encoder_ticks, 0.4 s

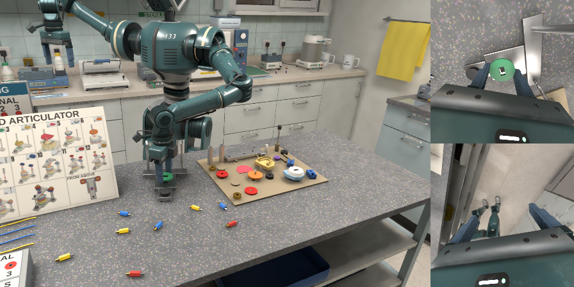R joints -23 123 37 114 -58 86 -140, 375 -300 341, 0 0 -100, 0 -100 0, 110. L joints 69 43 -84 81 -103 80 -47, 515 260 49, -1 0 -100, -100 -8 1, 51. Torso joints 502. Base. Camera 1288 764 600, -83 -35 -43, -40 92 3
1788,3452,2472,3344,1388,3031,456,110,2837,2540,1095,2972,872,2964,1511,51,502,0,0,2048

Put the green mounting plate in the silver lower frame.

1788,3452,2472,3344,1388,3031,456,110,2827,2536,1092,2964,866,2952,1508,41,502,0,0,2048
